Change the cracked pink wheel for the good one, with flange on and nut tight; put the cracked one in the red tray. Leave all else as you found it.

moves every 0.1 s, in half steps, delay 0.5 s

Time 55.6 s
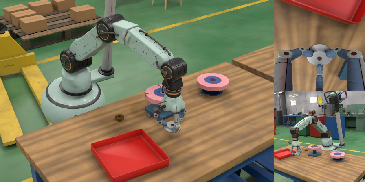C529 R530728583500600501478499598038t500474632i523514632m477514632e472645645

hold
Rt500509496i488493494m512492494
R500498500t500503498i496498498m504497498
R500490500t500499500i501500500m499500500
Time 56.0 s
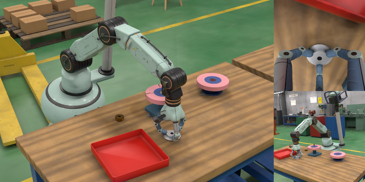C529 R530736583500600500478500598038t500474632i523514632m477514632e474647643

R500478500t500497500i502501500m498502500
R500456500t500496500i503502500m497502500
R500436500i502501500m498501500
R500414500500498500500i502501500
R498402504t500499500m499500500
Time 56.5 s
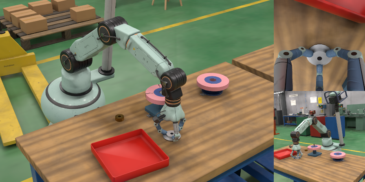C529 R530736583500600500478500598039t500474632i523514632m476514632e474647643

R499398513500496500500i501500500
R496404527500496500500
R493426557500496500500
R490452582502494501500
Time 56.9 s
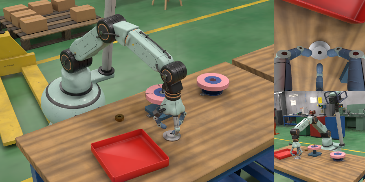C529 R530727583500600500478500598045t500470632i526516632m474516632e472644645

R485476597
R485494601500496500500
R486500604500494500500
R487500602
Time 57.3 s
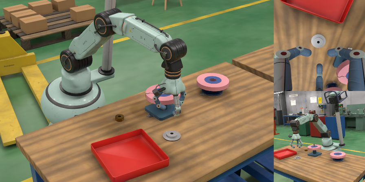C529 R530705586500600499476501597047t500469632i527516632m473516632e469639649

R487500593502498501500
R488500581502498501500
R492500560502498501500
R496500538
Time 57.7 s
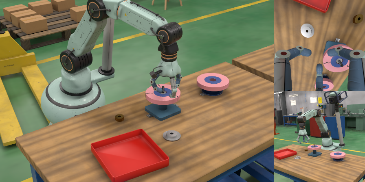C529 R527699606501600499472501596047t500469632i527516632m473516632e461625662

R498500519
hold
hold
hold
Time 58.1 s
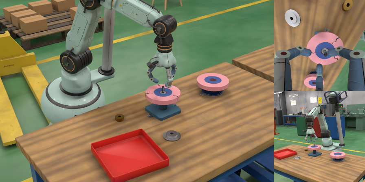C529 R525699627500600499470501595047t500469632i527516632m473516632e453617673

Rt500496503i504502503m497502503
Rt500479509i519511510m481511510
Rt500450507i544525509m456525509
Rt500435495i559534496m441534496
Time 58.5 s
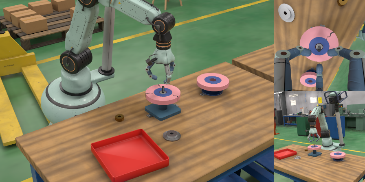C529 R524699632500600500470500595047t500469632i527516632m473516632e451616675

Rt500447488i551529486m449529486
Rt500471488
Rt500487492
hold
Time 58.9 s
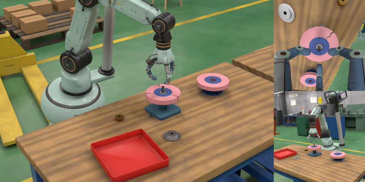C529 R524699632500600500470500595058t500463636i532519636m468519636e451616675

hold
R502512501t500512511i489494508m511493508
R502526501
R500540500t500511509i489494508
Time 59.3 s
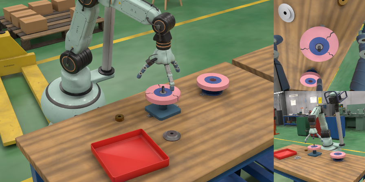C529 R524699632500600500470500595142t500397631i592553632m408553632e451616675

R501548498t500507505i491495507m508496506
R500546500t500507504m506497505
R500538500i494497504m506497504
R500528500t500504503i495497504m506497504
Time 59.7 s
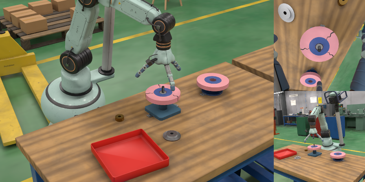C529 R524700632500600500470500595142t500394629i594554630m406554630e451616675

R500520500t500503502
R500512500t500501500i495497502m505497502
Rt500509503i486492506m514492506
Rt500502501i495497503m504497503
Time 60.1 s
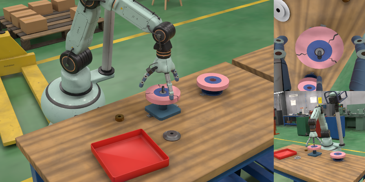C529 R524709632500600500470500595142t500407640i581547640m418547639e453617673

Rt500513505i486492506m515491506
Rt500496499i506503498m494503498
Ri507504496m493504496
Rt500493497m492505496
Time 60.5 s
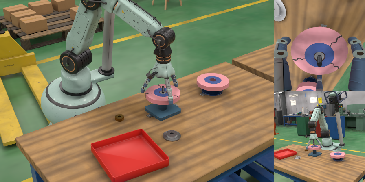C529 R524714632500600500470500595142t500411643i576544643m424544643e455618672

Rt500497499i503502498m497502498
Ri500500499
Ri499500501m502499501
Rt500510503i495497503m506497503
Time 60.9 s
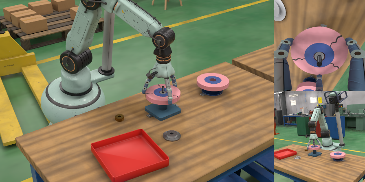C529 R524714632500600500470500595142t500418646i571541646m429541646e455618672

Rt500507503i496498503m505497503
Rt500504502i494497503m504498503
Ri495497502m503498502
Ri495497501m504498501
Rt500502501i501500500m501499501
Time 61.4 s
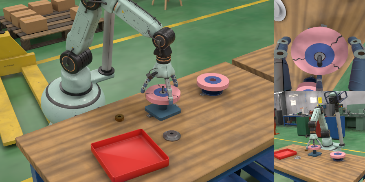C529 R524714632500600500470500595142t500411643i577544643m423544643e455618672

Rt500504501
Rt500501501i495497502m504498502
Rt500517505i472484507m528484507
Rt500535506i450471504m551471504
R500498500t500548504i438465497m563464497
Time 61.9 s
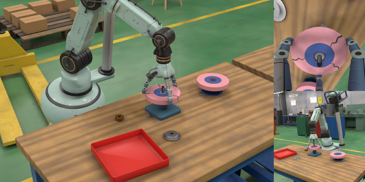C529 R524714632500600500470500595142t500417646i571541646m428541646e455618672

R500488500
R500474500
R500452500
R498436495i439465497m561464497
R489426473
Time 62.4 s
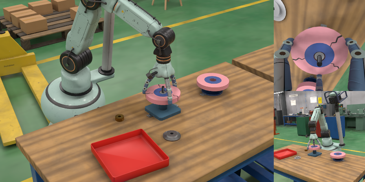C529 R524714632500600500470500595142t500420647i570540646m431540647e455618672

R476436447500504500500
R468464423500510500500
R462490407500514500500
R459502403500518500500
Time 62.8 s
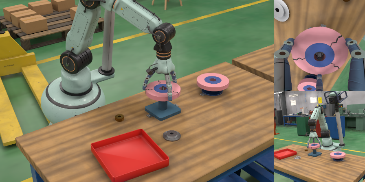C529 R524708632500600500470500595142t500421648i569540646m431540647e453617673

R459502403500522500500
R459504403499522502500m560463497
R460504402497524501500
R459504403497526501500
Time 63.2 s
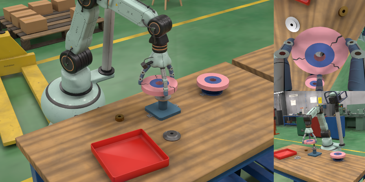C529 R519697619500600500475500597142t500421648i569540646m431540647e451617672

R457504403498526499500
R459504403500524500500
R461504404499524502500
R461508404497524501500
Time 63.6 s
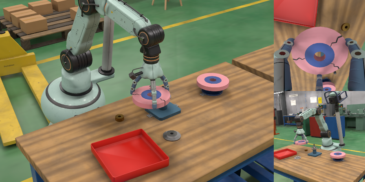C529 R510699597500600501490499600142t500421648i569540646m431540647e453621663

R461516404498522499500
R461530409498520499500
R467542420497518501500
R478554443499514502500
